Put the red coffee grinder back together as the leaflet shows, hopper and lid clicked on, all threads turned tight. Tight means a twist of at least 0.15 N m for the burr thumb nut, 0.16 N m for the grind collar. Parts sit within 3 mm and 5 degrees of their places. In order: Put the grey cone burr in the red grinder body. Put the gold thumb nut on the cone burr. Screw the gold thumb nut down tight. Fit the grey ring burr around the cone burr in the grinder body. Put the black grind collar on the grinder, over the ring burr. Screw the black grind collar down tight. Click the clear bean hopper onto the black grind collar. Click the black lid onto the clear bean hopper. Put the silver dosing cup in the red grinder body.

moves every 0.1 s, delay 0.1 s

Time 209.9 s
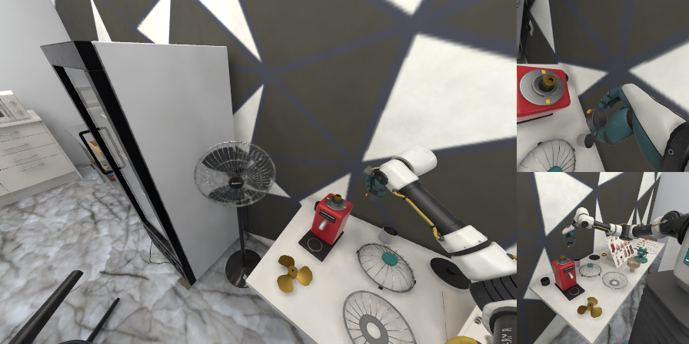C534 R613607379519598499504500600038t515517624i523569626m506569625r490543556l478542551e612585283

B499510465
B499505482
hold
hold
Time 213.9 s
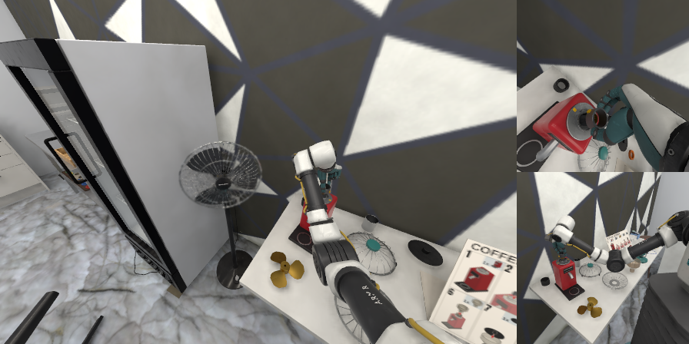C534 R572613394518598489550500586037t516516625i524569625m506569625r490543556l478542551e549606310

R499513498
R499512499
R499510499
R499506498t499511498i499494499
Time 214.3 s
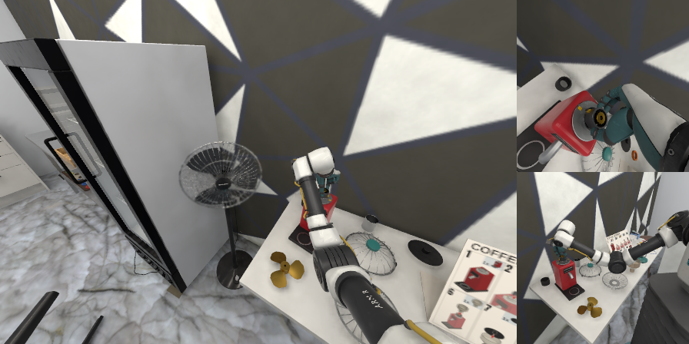C534 R572618394518598490550500586037t516516625i524569625m506568625r490543556l478542551e549608308

hold
hold
hold
hold
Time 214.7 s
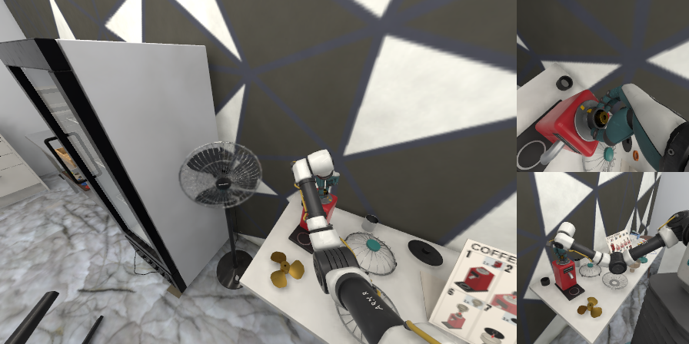C534 R572620394518598489550500586038t515516624i524569626m506568625r490543556l478542551e549609307

Rt500506499i499497499m500498499
R500497499t500499500i500499500m500499500
Rt500498500i500502500m500502500
R500494499t500496500i500504500m500504500
R500483499501501500500t500491500i500514500m500514500r500499502l500499501
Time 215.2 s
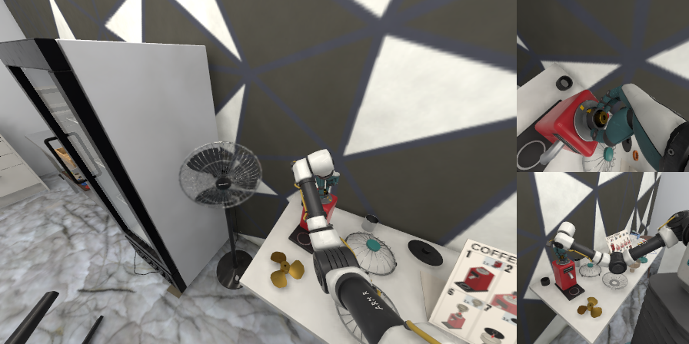C534 R572620394518598489550500586040t516514624i524570626m506569625r490543556l478542551e549609308

R503471499501503501500t500484500i500521500m500521500r500500504l501497503
R516464499502507502500t500491500r500499504l500499503
R532464499502512503500i499508500l501499505
R542470497503515504500i499501500r500497504
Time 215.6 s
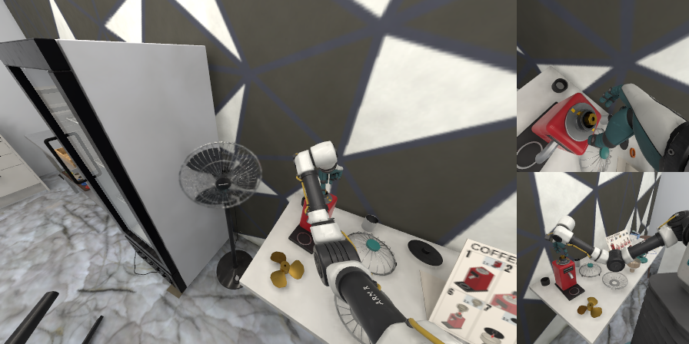C534 R574611394516598490554500584073t516501624i524590626m506588625r490542560l478540554e551605311

R545477494503517505500r500498504l501499504
R544484491503518505500r500499504
R542488488504518505500
R539492486504518505500r500500502l500500501
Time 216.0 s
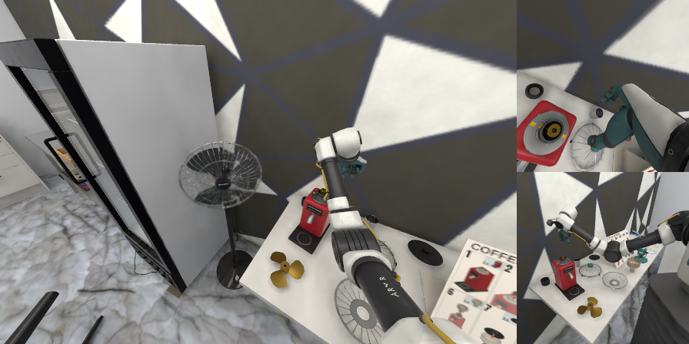C534 R591602393507599491572501569074t515502624i523591626m506591625r490540564l479539559e562597314

R537495483503518504500
R536498480503518504500
R536501477503518504500
R534503473504518504500
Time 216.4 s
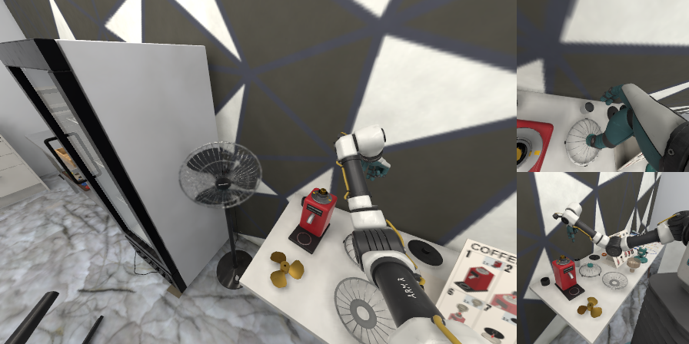C534 R609600386498600496588504546074t515502624i523591626m506591625r490540566l479539560e577595309

R533505469504518505500
R532508463503517505500
R531510459503517504500
R524511460502514503500
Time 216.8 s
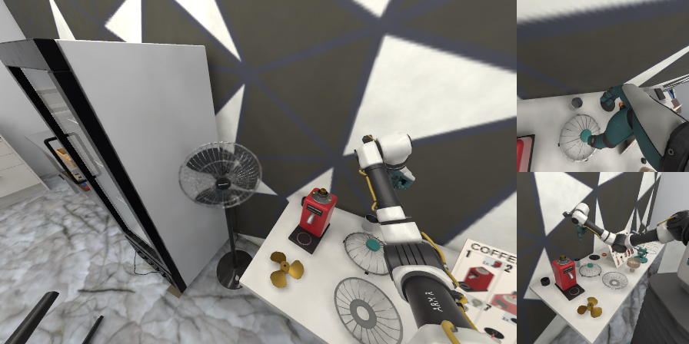C534 R622604374491600502597508524074t516502624i523591626m506591625r490540566l479539560e596595295

R517510465502511503500
R508506476501507502500
hold
hold
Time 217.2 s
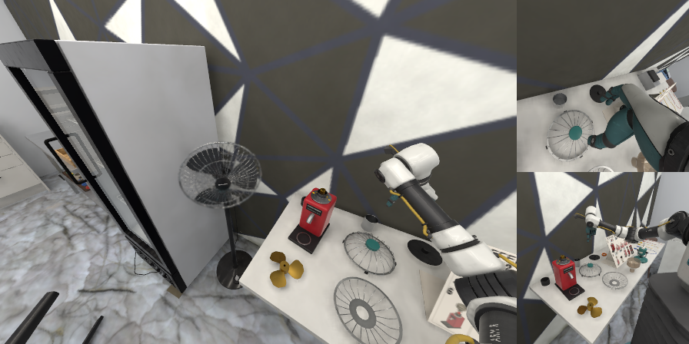C534 R628608363490599506599510511074t515502624i523591626m506591625r490540566l479539560e610587281

R498499501
hold
hold
R499498499 B501500501
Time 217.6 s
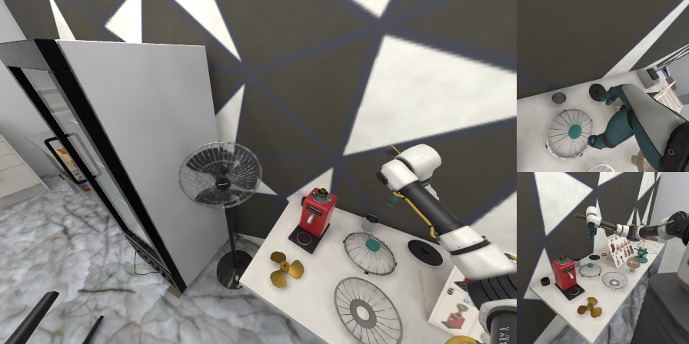C534 R628608362489599506599510510074t516502624i523591626m506591625r490540566l479539560e612586280

B507502506
B516505515
B527509525
B536512533
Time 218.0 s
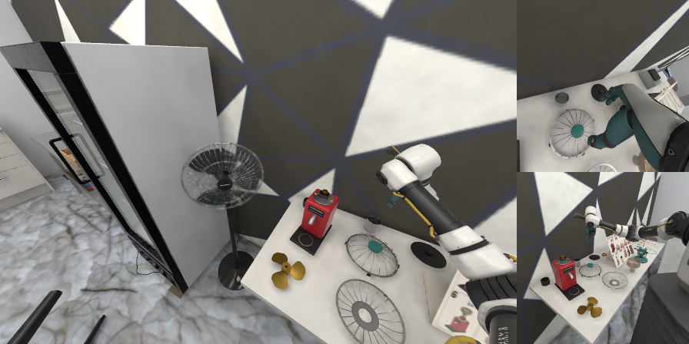C534 R627608363489599506599511511074t515502624i523591626m506591625r490540566l479539560e610586282

B543515540
B546516543
B546517544
B544516542
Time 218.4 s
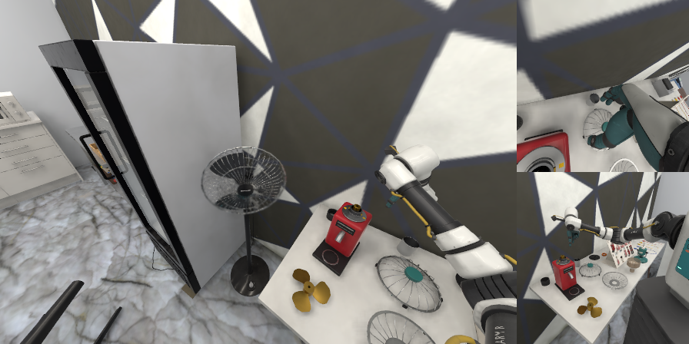C534 R627608362489599505599511511074t516502624i523591626m506591625r490540566l479539560e610587280

B541514538
B534511532
B524508523
B514505514
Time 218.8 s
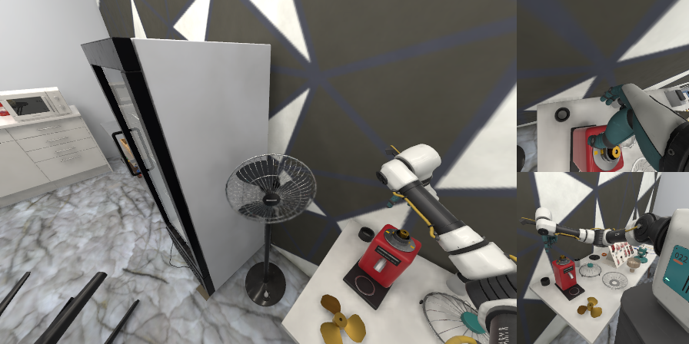C535 R628608362489599505599510510074t516502624i523591626m506591625r490540566l479539560e611586280

hold
hold
hold
hold
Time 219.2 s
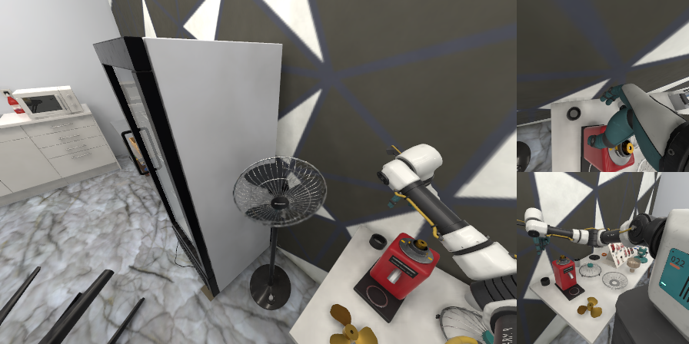C534 R628608362489599505599510511074t516502624i523591626m506591625r490540566l479539560e613585279

hold
hold
hold
hold
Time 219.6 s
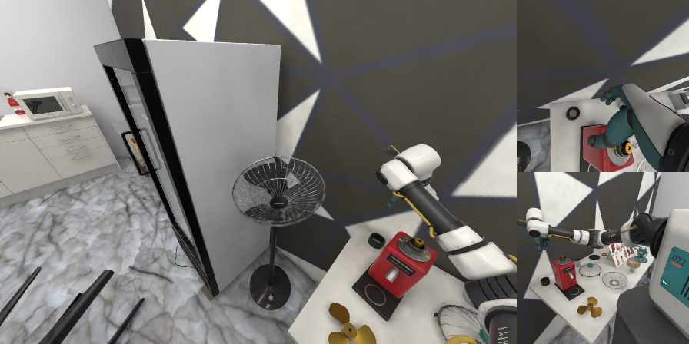C534 R628608362489599505599510510074t516502624i523591626m506591625r490540566l479539560e611586280

hold
R504508503
R507520507500501499500
R509536510499502498500
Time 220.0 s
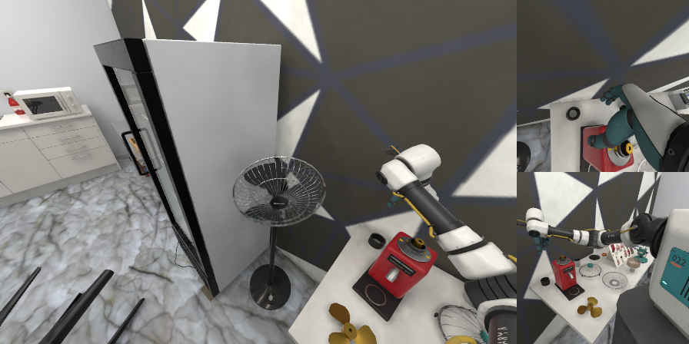C534 R629609363489599506599510511074t516502624i523591626m506591625r490540566l479539560e610587281

R509545510498503497500
R508552509498504496500
R507553508498504496500
R507554507498504495500
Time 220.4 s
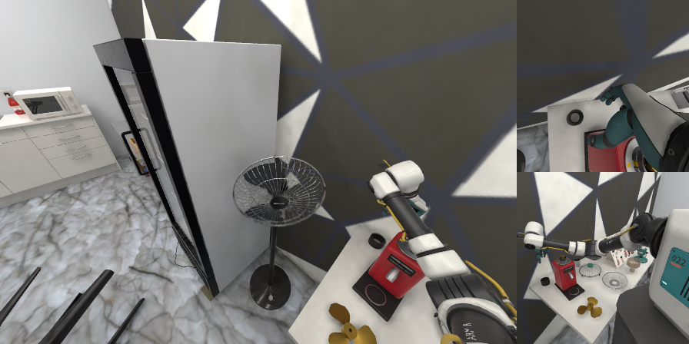C534 R633626367492600504599508507074t516502624i523591626m506591625r490540566l479539560e600599285

R507553506498504495500
R505553505499504496500
R504550504499504497500
R502542502
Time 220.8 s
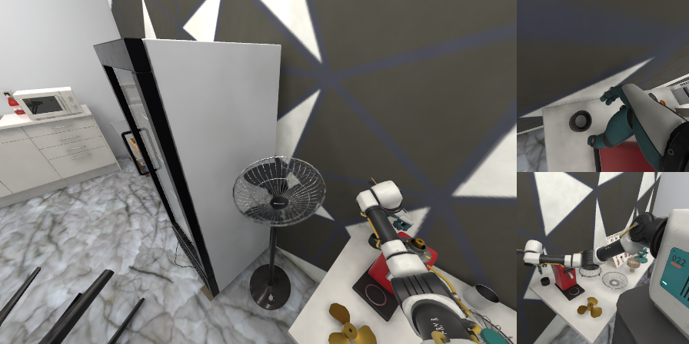C534 R636651370498600501600502501074t516502624i523591626m506591625r490540566l479539560e586608292

R501532500500501498500
R500516499
hold
hold
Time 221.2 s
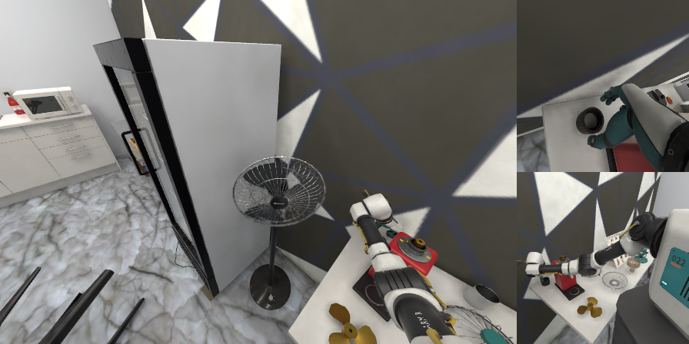C534 R637663370499600500600501499074t516502624i523591626m506591625r490540566l479539560e582609294

R500498498
hold
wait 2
R499506499500501499500t499506500i500497499m500495500
R499514499
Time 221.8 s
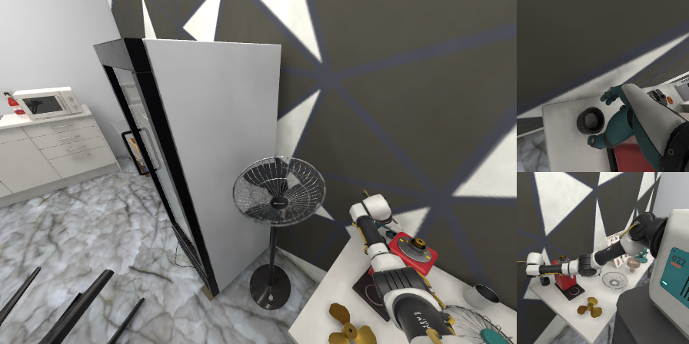C534 R637663371500600500600500499074t515502624i523591626m506591625r490540566l479539560e582609294

R499519499t500505500i500496500m500495500
R499517499t500505500i500494500m500495500
R499510499t500505500i500494500m500495500
R499502499i500495500m500495500
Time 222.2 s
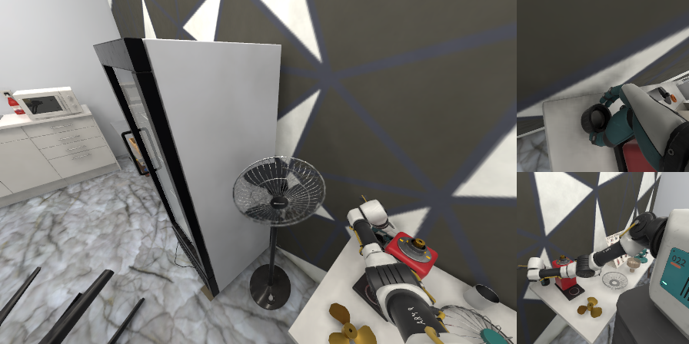C534 R637671371500600500600500498058t515510624i523583625m506583625r490540566l479539560e578609297

Rt500504500i500495500m500495500
Rt500499500i500495500m500495500
Rt500502500i500499500m500499500
Rt500509500i500498500m500498499r500501498l500500499
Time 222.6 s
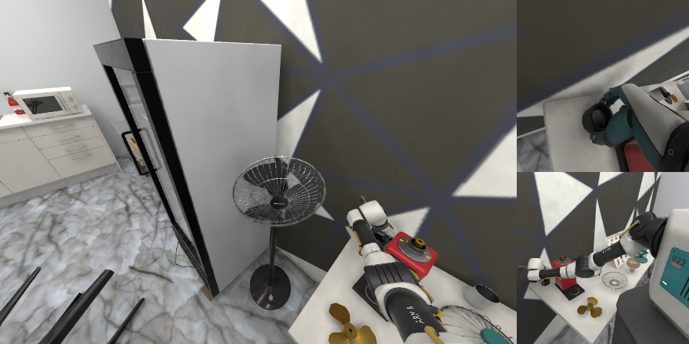C534 R637671371501600500600499498055t515509624i524580625m506579625r490540566l479539560e578609298

Rt501516499i500497500m500496499r500500497l501500497
Rt501516499i500494500m500494499r500500497
R499498498t501515498i499492499m500492498r500500497l501501497
Ri499491499m500491498r500500497
Rr500500497l500500498
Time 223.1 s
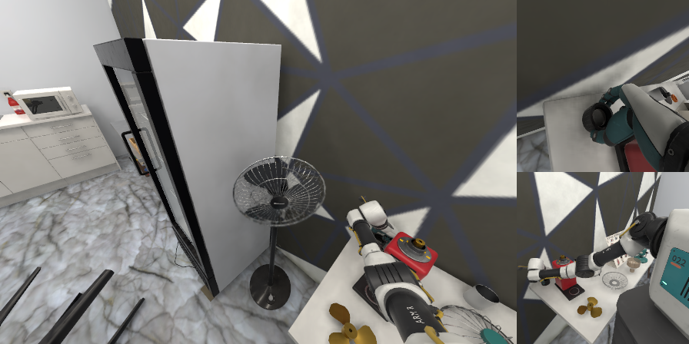C534 R637671371501600500600500498052t515512624i524580625m506580625r490540561l479540556e578609298

Rt501515498i499492499r500500497l500500498
hold
R496492498500498500500r500501497l500501498
R491482498499494500500
R487474497499489500500
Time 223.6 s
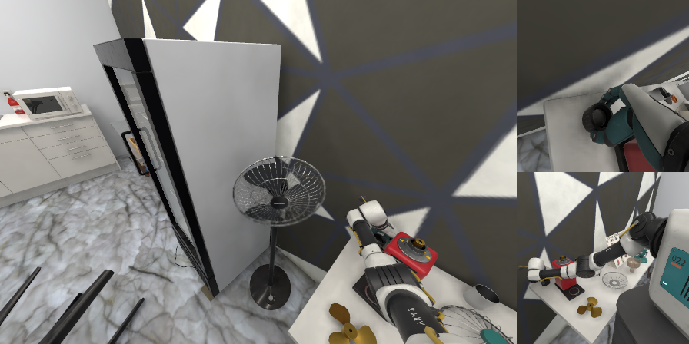C534 R636669370500600499600500501052t515512624i524580625m506579625r490541558l479541553e579610295

R485471498498484500500r499501499l500501498
R485472498497482501500
R486473501496481501500
R488475501496480501500r500501499
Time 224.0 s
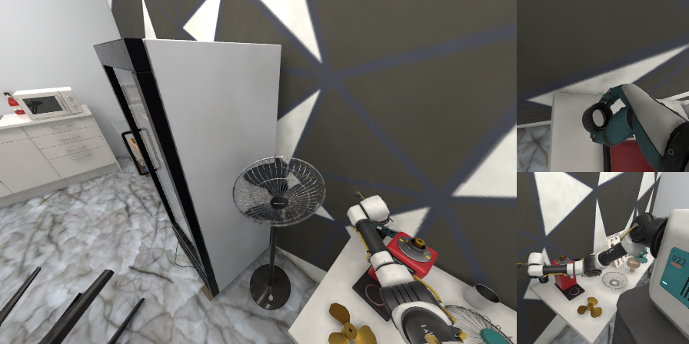C534 R630658371500600496597501525052t515512624i524580625m506579625r490542557l478542551e586612287

R490476502497480501500
R491476502497480502500
R492475502497481502500
R493475502497481502500
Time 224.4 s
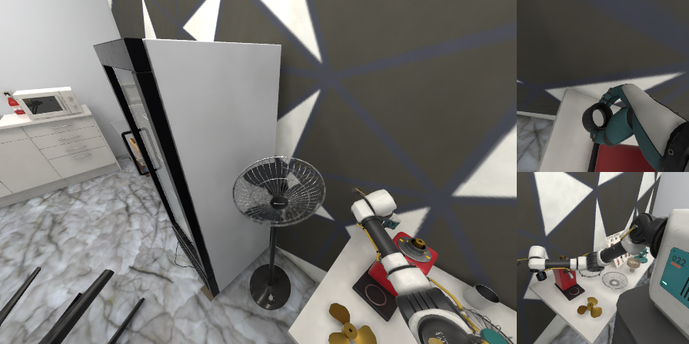C534 R626649371500600491586504551052t515512624i524580625m506579625r490542556l478542551e592610283

R493476502497481503500
R493476503497480503500
R494475503497480503500
R494474503498481504500
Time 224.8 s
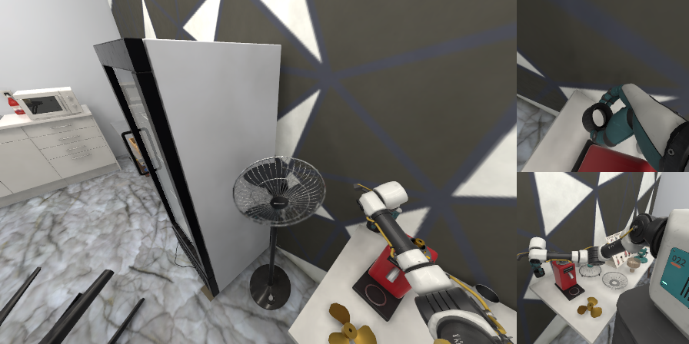C534 R624640373500599487569510572052t515512624i524580625m506579625r490542556l478542551e599604281

R494473503499481504500
R494471503499481504500
R494470503499481504500
R494467503500481504500
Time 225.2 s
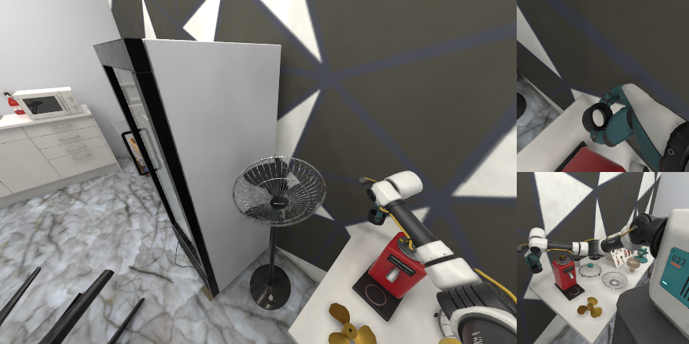C534 R622630374498599484547514587052t515512624i524580625m506579625r490542556l478542551e606595281

R493464503501480504500
R492458504502483502500
R491449505504488500500
R489443505505491498500
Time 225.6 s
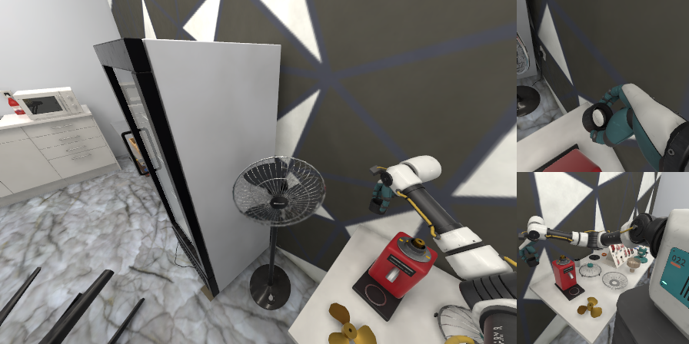C534 R619617376499599486527514595052t515512624i524580625m506579625r490542556l478542551e610588281

R488440504505490496500
R487444503504487496500
R488450502503486497500
R491465501501489498500
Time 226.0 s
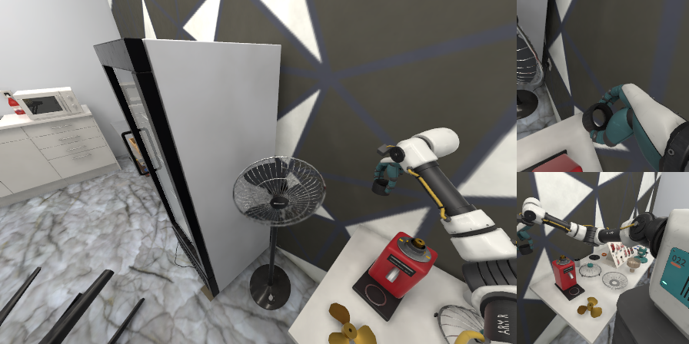C534 R615594378505600493512507599052t515512624i524580625m506579625r490542556l478542551e611581285

R495482500500494499500
R497495500500498500500
hold
hold
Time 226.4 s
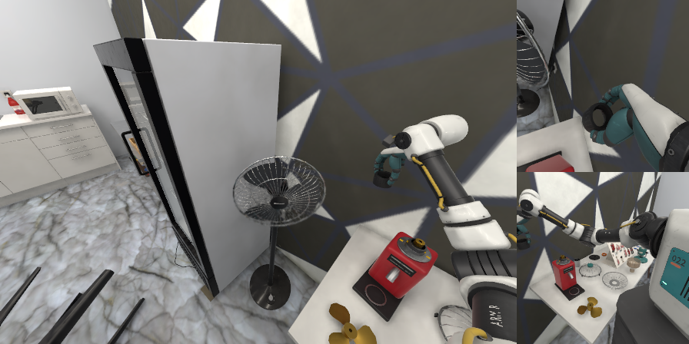C534 R614588378507600494504506600052t515512624i524580625m506579625r490542556l478542551e608581289

hold
B495498498
B487495494
B477492490
B468489486
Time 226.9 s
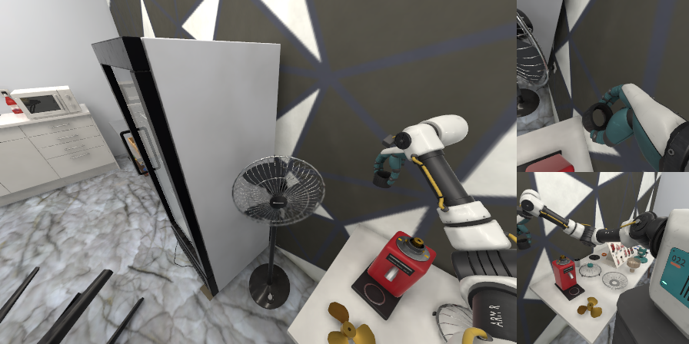C535 R614588378507600493504507600052t515512624i524580625m506579625r490542556l478542551e611580285

B460487482
B455485479
B451484478
B450483478
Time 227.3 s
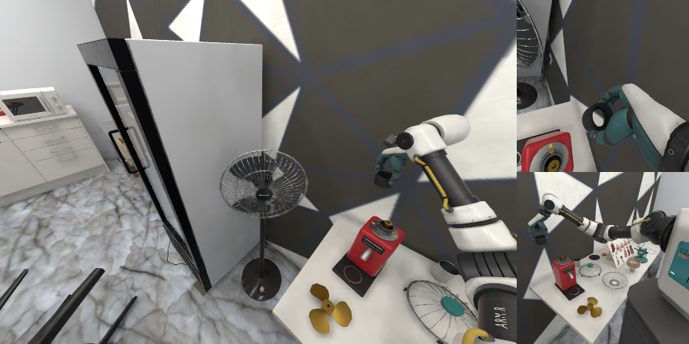C534 R614588378507600494504506600052t515512624i524580625m506579625r490542556l478542551e611580285

B450483478
B453484478
B457485480
B463487483
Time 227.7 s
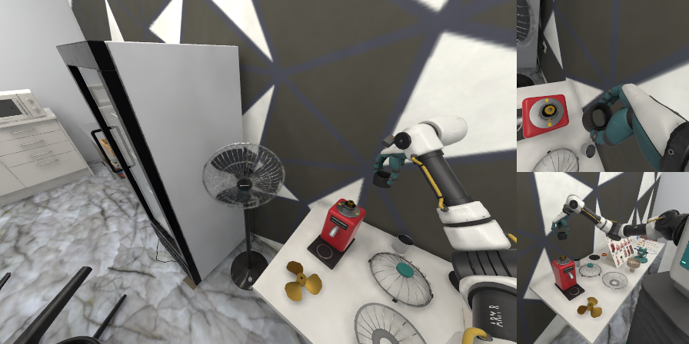C534 R614588378506600494504506600052t515512624i524580625m506579625r490542556l478542551e608581290

B470489487
B480493491
Rm500493499r500501500 B489497495
hold
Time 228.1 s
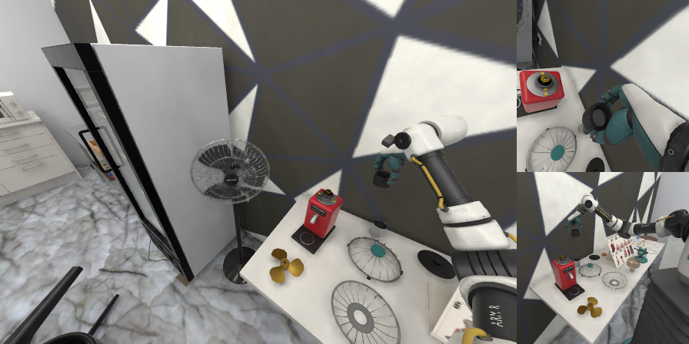C534 R613588379506600494504506600052t515512624i524580625m506579625r490542556l478542551e607581291

hold
hold
hold
R502498497
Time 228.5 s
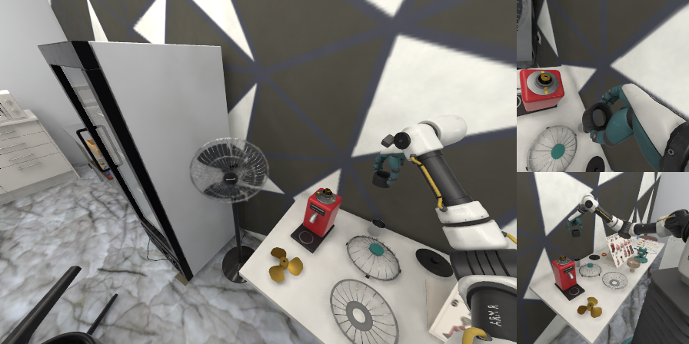C534 R614588378507600494504506600052t515512624i524580625m506579625r490543556l478542551e608581289

hold
hold
hold
hold
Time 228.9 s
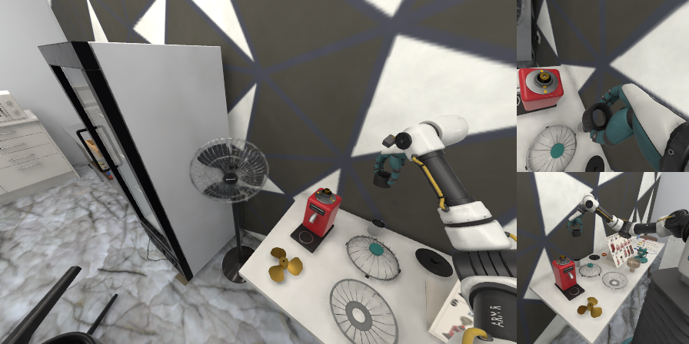C534 R614588378506600494504506600052t515512624i524580625m506579625r490543556l478542551e608581289

hold
R489497503500495500500
R480497506500490501500
R472500510501486501500
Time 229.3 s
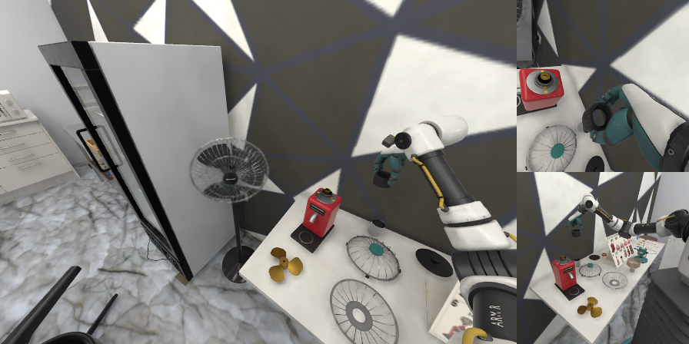C534 R613588379507600494502506600052t515512624i524580625m506579625r490543556l478542551e607581290

R472504510501484501500
R473506509501482502500
R476507508500481502500
R479507507500482502500
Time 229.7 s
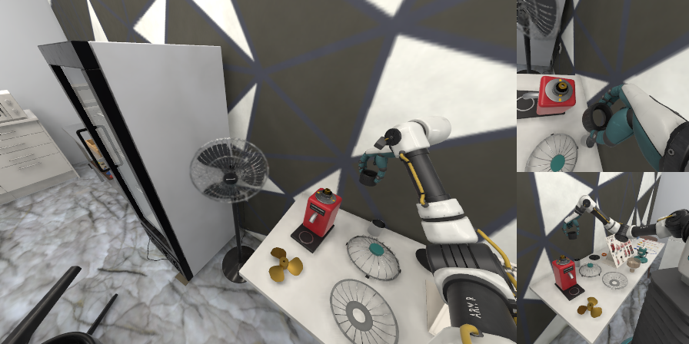C534 R601590383505600496477505597052t515512624i524580625m506579625r490543556l478542551e600586297

R479507507501482502500
R479507506501482502500
R479507506501482502500
R479508506501482501500
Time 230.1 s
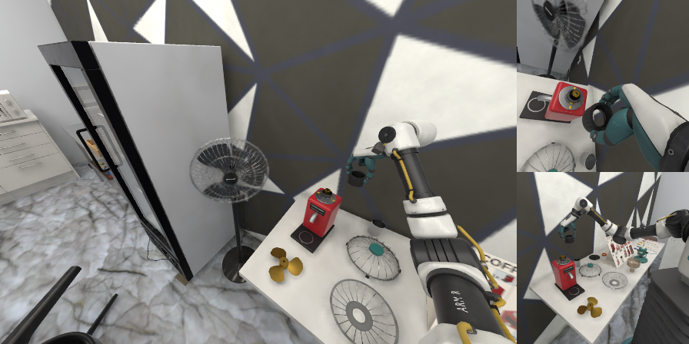C534 R594593386504600498456504590052t515512624i524580625m506579625r490543556l478542551e596587300

R480508506501482501500
R480509506500482501500
R479510507500481502500
R477512508500482502500
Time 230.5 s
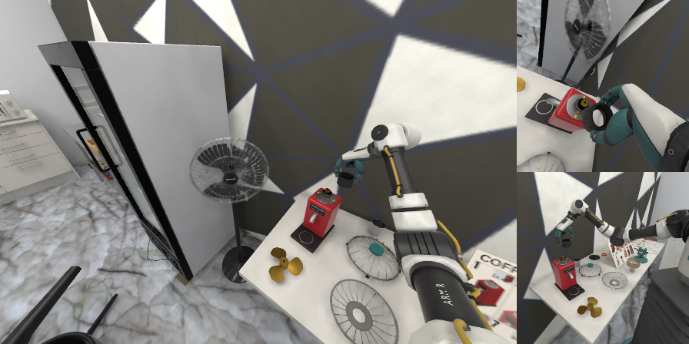C534 R585598390502600499432502573052t515512624i524580625m506579625r490543556l478542551e587588307

R476513507501483501500
R478515506501485501500
R483515505501488501500
R490509502500493501500
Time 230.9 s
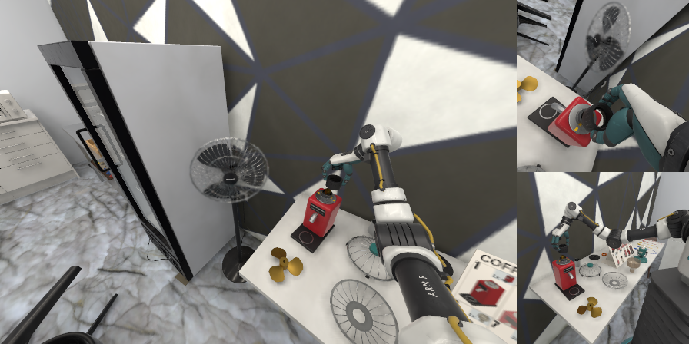C534 R577605393500600500417500556052t515512624i524580625m506579625r490543556l478542551e580588312

hold
R499498498
hold
R499498498
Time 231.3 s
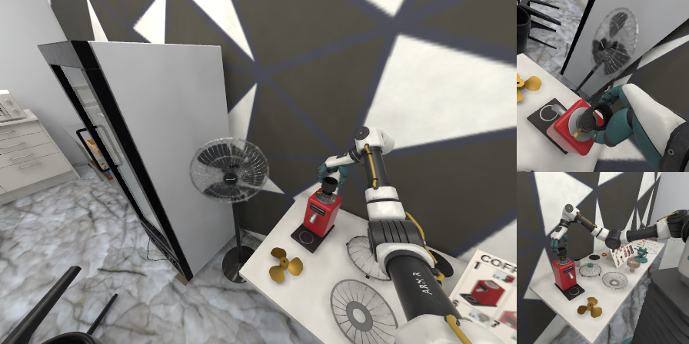C534 R575607394500600500415500553052t515512624i524580625m506579625r490543556l478542551e579588312

hold
hold
R499502498
R499506498500500499500
R499509497
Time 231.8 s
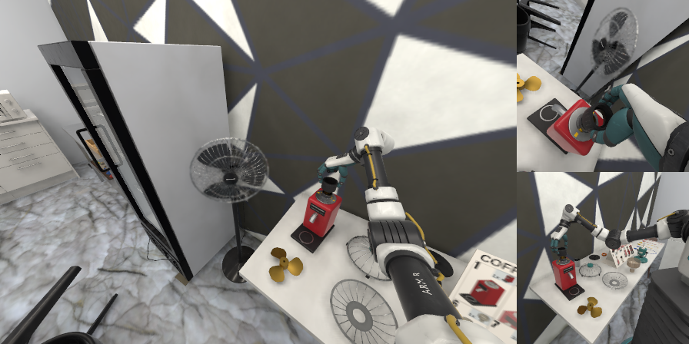C534 R575607394500600500415500553052t515512624i524580625m506579625r490543556l478542551e579588312

R499510498
R499511498
R499511499
R499511498
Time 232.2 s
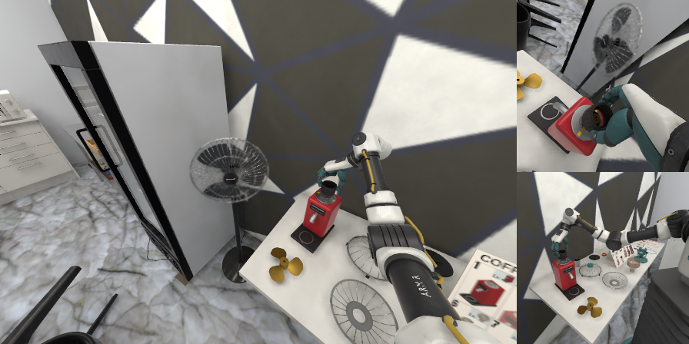C534 R575612394500600500415500553052t515512624i524580625m506579625r490543556l478542551e579590311

R499510498500503500500
R500506498500520500500
R500501499501538500500
R500500498501550500500
